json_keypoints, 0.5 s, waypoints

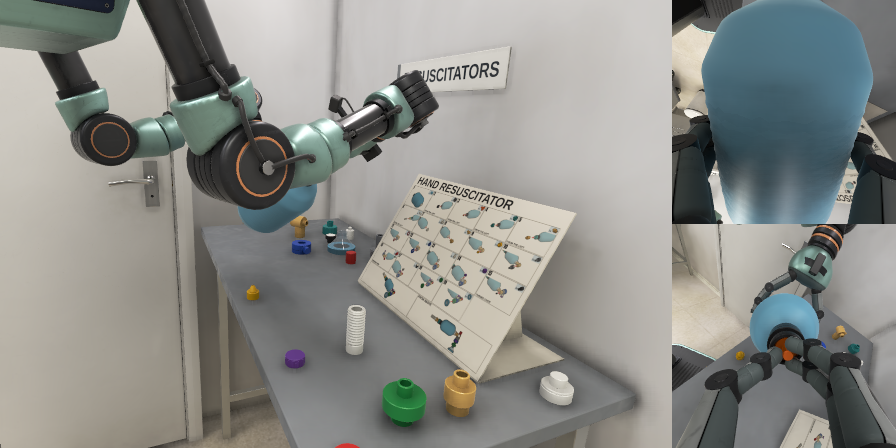R 485 -48 297, -6 85 -53, 88 30 38, 1, tips 0 -10 145, 12 9 147, -12 8 146. L 477 89 214, -2 -57 -82, 100 5 -7, 117, tips 0 67 146, 12 -67 147, -12 -67 147. Base. Camera -59 -670 396, 67 70 -25, 73 -68 4
{"right": {"points": [491.8, -149.5, 361.0, 475.4, -51.2, 293.3, 494.2, -44.9, 301.4], "thumb": [0.0, -9.7, 145.4], "index": [11.5, 9.3, 146.6], "middle": [-11.5, 8.3, 146.3]}, "left": {"points": [480.0, 157.3, 312.6, 545.3, 92.6, 209.4, 408.8, 85.5, 218.4], "thumb": [0.0, 66.9, 146.2], "index": [11.5, -67.1, 146.9], "middle": [-11.5, -67.3, 147.0]}, "base": [0.0, 0.0, 0.000]}

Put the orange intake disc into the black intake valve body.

{"right": {"points": [492.3, -149.2, 361.2, 473.7, -51.9, 292.4, 496.1, -44.3, 301.8], "thumb": [0.0, -12.1, 145.4], "index": [11.5, 12.8, 146.6], "middle": [-11.5, 7.1, 146.1]}, "left": {"points": [479.9, 157.5, 313.1, 537.8, 92.3, 210.5, 416.1, 86.0, 218.5], "thumb": [0.0, 17.9, 146.2], "index": [11.5, -25.1, 148.9], "middle": [-11.5, -25.6, 149.3]}, "base": [-0.3, -0.3, 0.000]}
